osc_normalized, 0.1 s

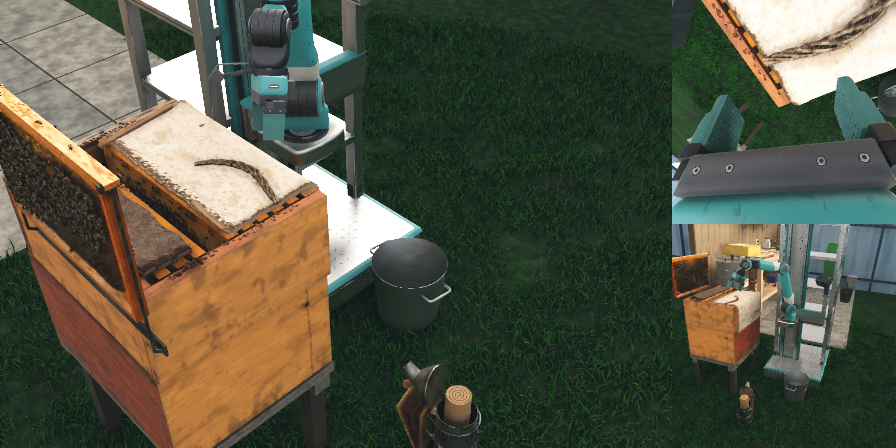R 551 -444 941, 24 -33 -91, -84 40 -37, 94. Camera 1630 -1229 1790, -58 51 -63, 68 73 -3

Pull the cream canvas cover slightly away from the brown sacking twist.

[-0.143, -0.135, -0.050, -0.122, 0.089, -0.032, -1.00]
